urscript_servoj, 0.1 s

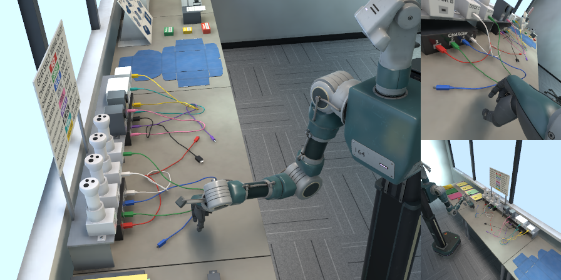R joints 2 11 7 107 -29 -107 94, 407 -369 47, 14 -5 -99, -31 -95 0, 16, tips 15 25 124, 16 69 125, 6 44 74, -9 40 66, -22 39 59. Torso joints 733. Base. Camera 995 636 1168, -45 -69 -57, -82 57 -5
servoj([0.0297, 0.1871, 0.1215, 1.8641, -0.5052, -1.8731, 1.6432])
rq_move(211)
set_thumb([0.015, 0.025, 0.124])
set_index([0.016, 0.069, 0.125])
set_middle([0.006, 0.044, 0.074])
set_ring([-0.009, 0.040, 0.066])
set_little([-0.022, 0.039, 0.059])
set_torso([0.733])
set_base([0.000, 0.000, 0.0000])

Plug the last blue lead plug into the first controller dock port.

servoj([0.0133, 0.2291, 0.1190, 1.8948, -0.4473, -1.7549, 1.6051])
rq_move(227)
set_thumb([0.016, 0.032, 0.123])
set_index([0.016, 0.063, 0.124])
set_middle([0.006, 0.044, 0.073])
set_ring([-0.009, 0.040, 0.065])
set_little([-0.021, 0.040, 0.059])
set_base([0.000, 0.000, -0.0001])
